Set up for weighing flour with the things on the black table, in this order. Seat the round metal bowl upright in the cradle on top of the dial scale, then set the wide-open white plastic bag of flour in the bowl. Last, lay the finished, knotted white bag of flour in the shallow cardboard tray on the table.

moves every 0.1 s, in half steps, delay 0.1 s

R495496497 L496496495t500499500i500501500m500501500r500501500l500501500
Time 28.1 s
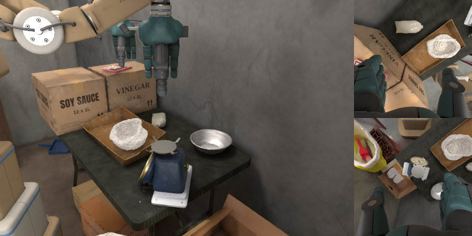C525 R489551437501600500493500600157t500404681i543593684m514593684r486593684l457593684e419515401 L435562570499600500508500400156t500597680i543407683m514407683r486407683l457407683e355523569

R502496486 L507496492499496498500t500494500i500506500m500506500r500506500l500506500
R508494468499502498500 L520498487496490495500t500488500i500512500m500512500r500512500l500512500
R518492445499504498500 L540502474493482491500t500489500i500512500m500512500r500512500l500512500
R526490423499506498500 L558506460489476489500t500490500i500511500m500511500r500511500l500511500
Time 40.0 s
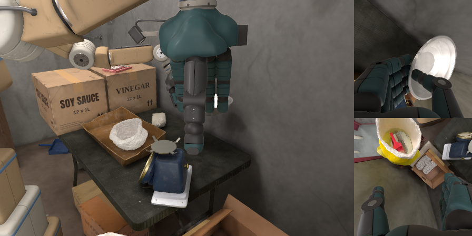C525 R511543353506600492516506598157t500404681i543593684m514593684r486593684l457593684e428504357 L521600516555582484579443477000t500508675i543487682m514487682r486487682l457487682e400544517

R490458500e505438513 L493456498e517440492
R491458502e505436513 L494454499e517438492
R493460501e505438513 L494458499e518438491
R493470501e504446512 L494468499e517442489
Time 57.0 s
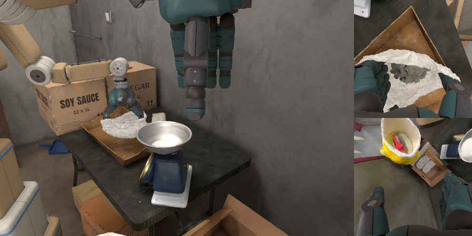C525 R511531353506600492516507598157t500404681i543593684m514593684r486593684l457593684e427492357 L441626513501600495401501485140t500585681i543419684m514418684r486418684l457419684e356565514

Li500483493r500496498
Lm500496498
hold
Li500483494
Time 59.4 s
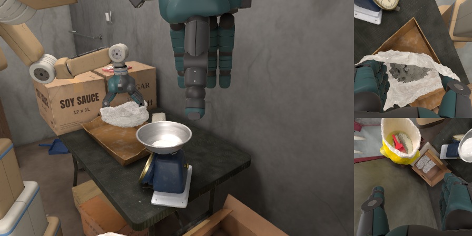C525 R511531353506600492516507598157t500404681i543593684m514593684r486593684l457593684e427492357 L445608509503600494401502484145t500586681i543415684m514415684r486415684l457415684e361563515

L559436433495494491500m500494498r500494498l500480492
L561442429495494491500t500531485
L563444428495496491500i500480492
L560444428494496492500t500522490i500485494l500484494
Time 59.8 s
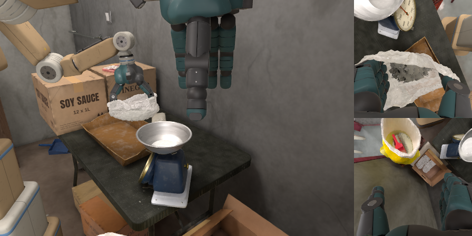C525 R511531353506600492516507598157t500404681i543593684m514593684r486593684l457593684e428492357 L459596494510599492402508480146t500587682i543415684m514415684r486415684l457415684e374559505

L555446424495494494500t500504498i500496498m500498499r500498499l500495498
L552450421495494497500t500497500i500499500m500501500r500501500l500499500
L549454416494494499500t500497500i500501500l500501500
L546456413495494504500
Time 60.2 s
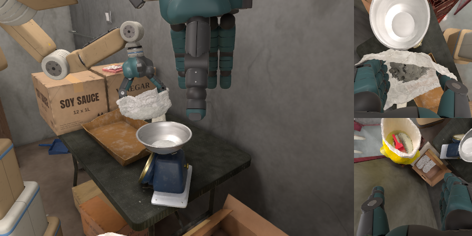C525 R511531353506600492516507598157t500404681i543593684m514593684r486593684l457593684e427493357 L472585476512599489404509475133t500577684i543418685m514418685r486418685l457418685e386552493

L540460408495494507500t500504498m500499499r500499499
L537466405496494508500t500506498
L539472404496494508500t500507498i500498499l500498499
L542478408497494505500t500508498
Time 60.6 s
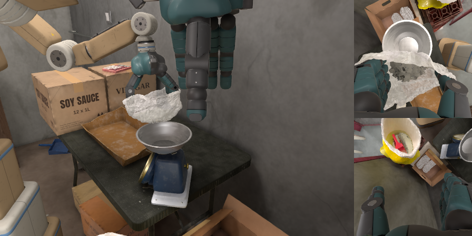C525 R511531352506600492516507598157t500404681i543593684m514593684r486593684l457593684e427493357 L481579455505599487404501471131t500576684i543419685m514419685r486419685l457419685e399539481

L537494430496494501500t500508497
L529512452
L514528476498498497500
L504536492
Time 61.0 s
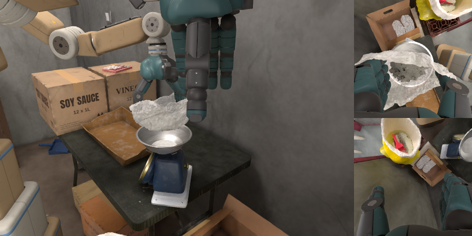C525 R511531352506600492516506598157t500404681i543593684m514593684r486593684l457593684e427493357 L488581443504599486405499468132t500577683i543419685m514419685r486419685l457419685e405529475

L498540501498498497500
L495542504i500498499l500498499
L495538504
R491496502 L494532505
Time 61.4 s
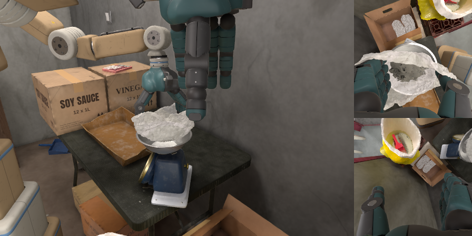C525 R511531353506600492516506598157t500404681i543593684m514593684r486593684l457593684e427493357 L489591442504599485405499467132t500578683i543420685m514420685r486420685l457420685e404531475

L492516503
hold
L494494502m500498499r500498499
hold
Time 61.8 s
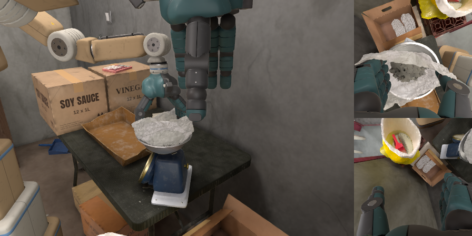C525 R511531352506600492516506598157t500404681i543593684m514593684r486593684l457593684e427493357 L489594442505599485406500467131t500578683i543420685m514420685r486420685l457420685e403532475

hold
hold
Lt500506498
L494496502i500498499
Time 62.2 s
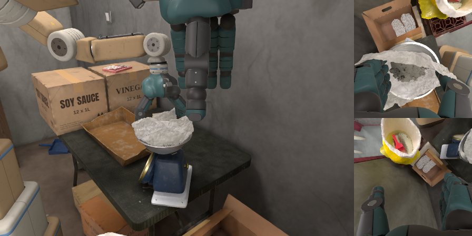C525 R511531352506600492516506598157t500404681i543593684m514593684r486593684l457593684e427493357 L489594443505599485406500467131t500578683i543420685m514420685r486420685l457420685e403532475

Ll500498499
hold
Lm500498499r500498499
hold
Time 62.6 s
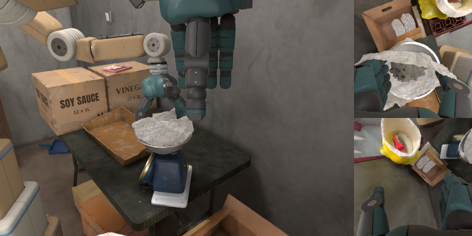C525 R511531353506600492516506598157t500404681i543593684m514593684r486593684l457593684e427493357 L489594443505599485406500467131t500577683i543421684m514421684r486421684l457421684e403532475

Lt500506498
Li500498499l500498499
Lm500498499r500498499
Lt500505498
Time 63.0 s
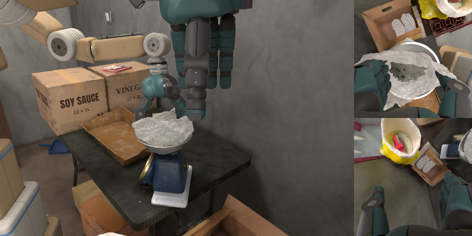C525 R511531352506600492516506598157t500404681i543593684m514593684r486593684l457593684e427493357 L489594443505599485406500467130t500577682i543421684m514421684r486421684l457421684e403532475

Li500498499m500498499r500498499l500498499
Li500499499m500499499r500499499l500499499
Lt500504499
Lt500501499i500501500m500501500r500501500l500501500
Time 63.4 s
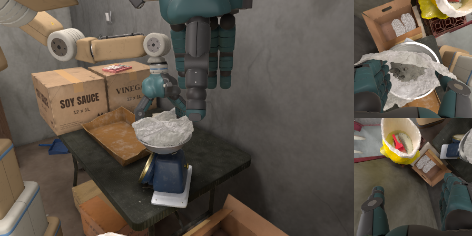C525 R511531352506600492516506598157t500404681i543593684m514593684r486593684l457593684e427493357 L489594443505599485406500467128t500577682i543422684m514422684r486422684l457422684e403532475

L494496502t500497499i500502500m500502500r500502500l500502500
L494498502t500496500i500502500m500502500r500502500l500502500
L494500502t500497500i500503500m500503500r500503500l500503500
L494500502t500497500i500503500m500503500r500503500l500503500
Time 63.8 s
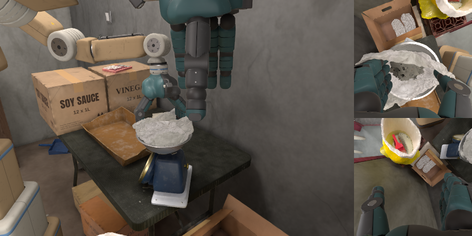C525 R511531352506600492516506598157t500404681i543593684m514593684r486593684l457593684e427493357 L489594443505599485406500467120t500572682i543425684m514425684r486425684l457425684e403532475

L494502502i500503500m500503500r500503500l500503500
L494504502t500497499i500503500m500503500r500503500l500503500
L494504502i500503500m500503500r500503500l500503500
L492504503t500497499i500503500m500503500r500503500l500503500
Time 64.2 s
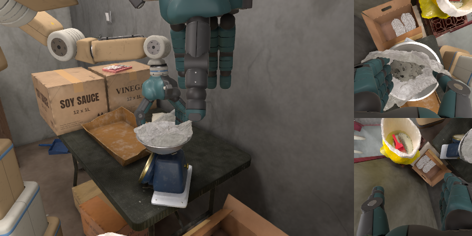C525 R511531352506600492516506598157t500404681i543593684m514593684r486593684l457593684e427493357 L489596442505599485406500467113t500568682i543429684m514429684r486429684l457429684e403532475

L492504503t500497500i500504500m500504500r500504500l500504500
L494504502t500496500i500504500m500504500r500504500l500504500
L494502502t500496500i500504500m500504500r500504500l500504500
Lt500496500i500504500m500504500r500504500l500504500
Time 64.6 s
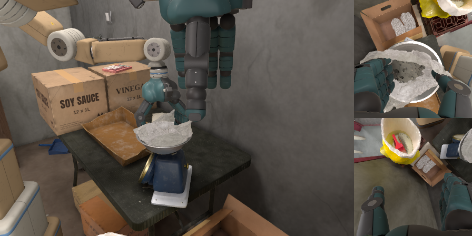C525 R511531352506600492516506598157t500404681i543593684m514593684r486593684l457593684e427493357 L489598443505599485406500467106t500565681i543433684m514433684r486433684l457433684e403532475

Lt500496500i500504500m500504500r500504500l500504500
Lt500495500i500504500m500504500r500504500l500504500
Li500504500m500504500r500504500l500504500
Lt500495499i500504500m500504500r500504500l500504500
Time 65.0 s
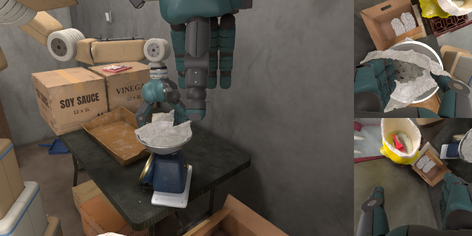C525 R511531352506600492516506598157t500404681i543593684m514593684r486593684l457593684e427493357 L489598443505599485406500467097t500561681i543437684m514437684r486437684l457437684e403532475

Lt500495499i500504500m500504500r500504500l500504500
Lt500495499i500504500m500504500r500504500l500504500
L491496505t500494500i500505500m500505500r500505500l500505500
Lt500494500i500505500m500505500r500505500l500505500
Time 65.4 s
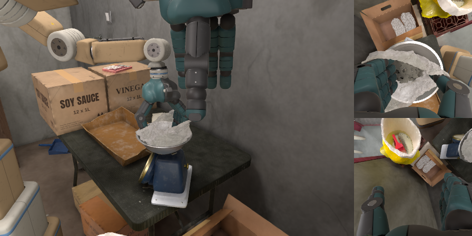C525 R511531352506600492516506598157t500404681i543593684m514593684r486593684l457593684e427493357 L489598443505599485406500467088t500556680i543442684m514442684r486442684l457442684e403532475

Lt500494500i500505500m500505500r500505500l500505500
Lt500494500i500505500m500505500r500505500l500505500
Lt500494500i500505500m500505500r500505500l500505500
Lt500494499i500505499m500505499r500505499l500505499
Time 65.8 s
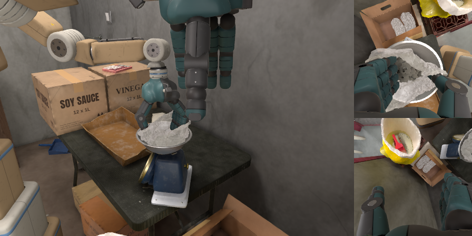C525 R511531353506600492516506598157t500404681i543593684m514593684r486593684l457593684e427493357 L488598443505599485406500467076t500550681i543448684m514448684r486448684l457448684e403532475

Lt500494499i500505499m500505499r500505499l500506499
Lt500494499i500506500m500506500r500506500l500506500
Li500505500m500505500r500505500l500505500
Li500504500m500504500r500504500l500504500
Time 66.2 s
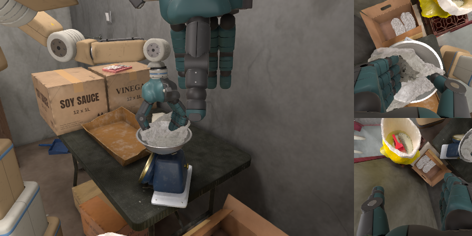C525 R511531353506600492516506598157t500404681i543593684m514593684r486593684l457593684e427493357 L488598443505599485406500467064t500545680i543454683m514454683r486454683l457454683e403532475

Li500503500m500503500r500503500l500503500
hold
Li500502500m500502500r500502500l500502500
hold
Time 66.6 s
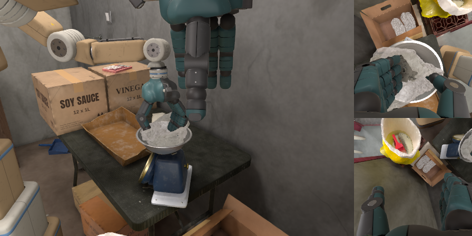C525 R511531352506600492516506598157t500404681i543593684m514593684r486593684l457593684e427493357 L488598443505599485406500467061t500543679i543457683m514457683r486457683l457457683e403532475

hold
Lt500500501
hold
hold
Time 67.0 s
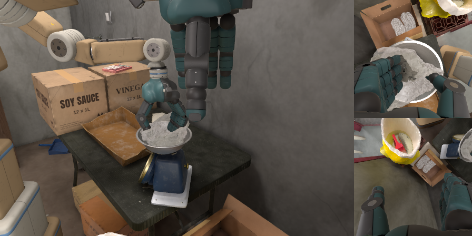C525 R511531352506600492516506598157t500404681i543593684m514593684r486593684l457593684e427493357 L488598443505599485406500467060t500544680i543457683m514457683r486457683l457457683e403532475

hold
hold
hold
hold
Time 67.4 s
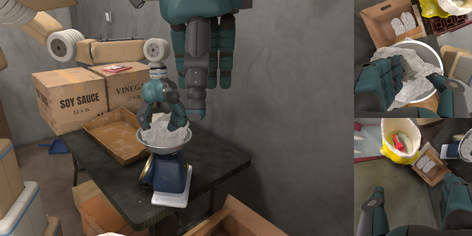C525 R511531352506600492516506598157t500404681i543593684m514593684r486593684l457593684e427493357 L488598443505599485406500467060t500544680i543457683m514457683r486457683l457457683e403532475

hold
hold
hold
hold
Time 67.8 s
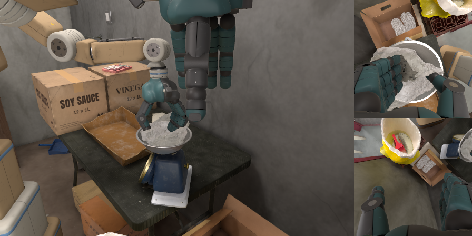C525 R511531352506600492516506598157t500404681i543593684m514593684r486593684l457593684e427493357 L488598443505599485406500467060t500544680i543457683m514457683r486457683l457457683e403532475

hold
hold
hold
hold
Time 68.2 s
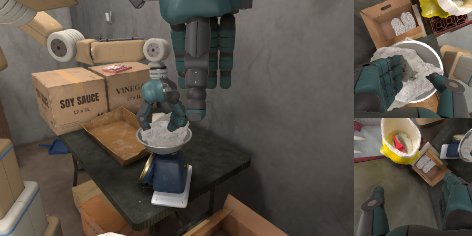C525 R511531352506600492516506598157t500404681i543593684m514593684r486593684l457593684e427493357 L488598443505599485406500467060t500544680i543457683m514457683r486457683l457457683e403532475

hold
hold
R490496503
hold
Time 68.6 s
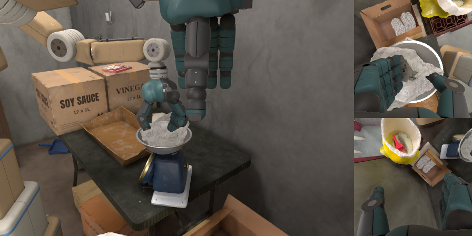C525 R511531353506600492516506598157t500404681i543593684m514593684r486593684l457593684e427493357 L488598443505599485406500467060t500544680i543457683m514457683r486457683l457457683e403532475

hold
hold
hold
hold
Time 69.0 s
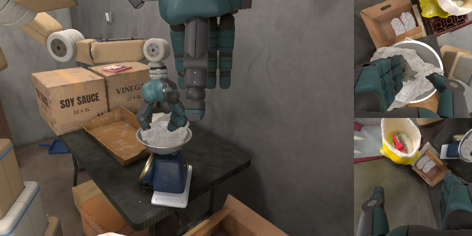C525 R511531353506600492516506598157t500404681i543593684m514593684r486593684l457593684e427493357 L488598443505599485406500467060t500544680i543457683m514457683r486457683l457457683e403532475

hold
hold
hold
hold
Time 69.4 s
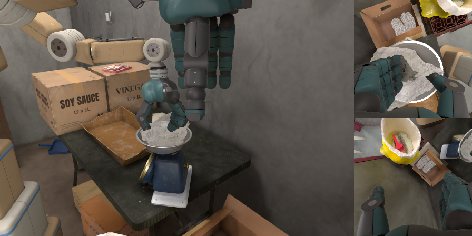C525 R511531353506600492516506598157t500404681i543593684m514593684r486593684l457593684e427493357 L488598443505599485406500467060t500544680i543457683m514457683r486457683l457457683e403532475

R492496503
hold
hold
hold
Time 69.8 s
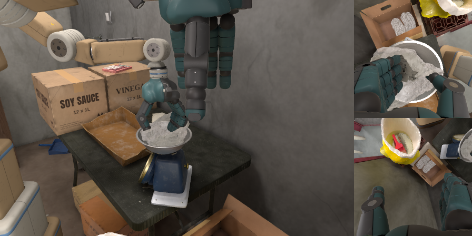C525 R511531353506600492516506598157t500404681i543593684m514593684r486593684l457593684e427493357 L488598443505599485406500467060t500544680i543457683m514457683r486457683l457457683e403532475

hold
hold
hold
hold
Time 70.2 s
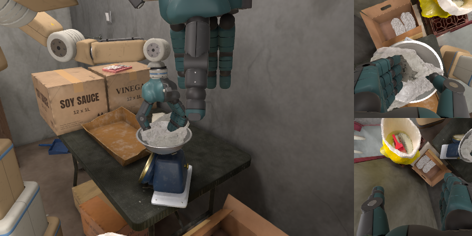C525 R511531353506600492516506598157t500404681i543593684m514593684r486593684l457593684e427493357 L488598443505599485406500467060t500544680i543457683m514457683r486457683l457457683e403532475

hold
hold
hold
hold
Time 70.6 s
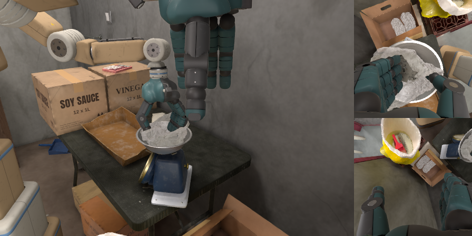C525 R511531353506600492516506598157t500404681i543593684m514593684r486593684l457593684e427493357 L488598443505599485406500467060t500544680i543457683m514457683r486457683l457457683e403532475

hold
hold
hold
hold
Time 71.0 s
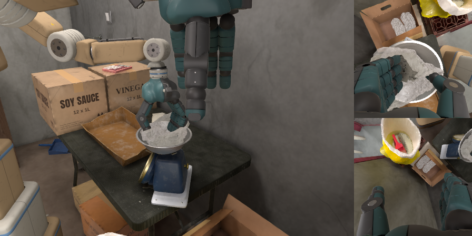C525 R511531353506600492516506598157t500404681i543593684m514593684r486593684l457593684e427493357 L488598443505599485406500467060t500544680i543457683m514457683r486457683l457457683e403532475

hold
hold
hold
hold
